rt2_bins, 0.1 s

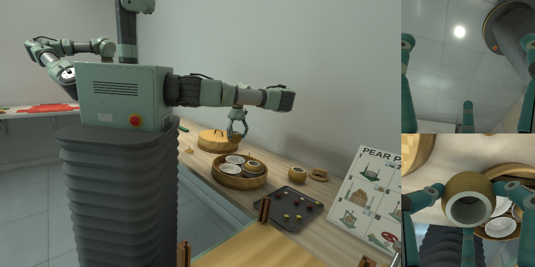R 411 -403 165, -1 0 -100, -91 -42 1, 71, tips 0 -42 146, 39 21 146, -38 22 146. L 372 299 352, 0 0 -100, 0 -100 0, 142, tips 0 82 147, 71 -41 147, -71 -41 147. Base. Camera -634 -347 490, 94 12 -30, 14 -99 5

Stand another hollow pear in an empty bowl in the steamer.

0 129 128 128 128 128 128 155 128 128 128 127 129 128 128 128 128 129 128 128 128 128 128 0 128 128 128 128 128 128 128 128 128 108 126 128
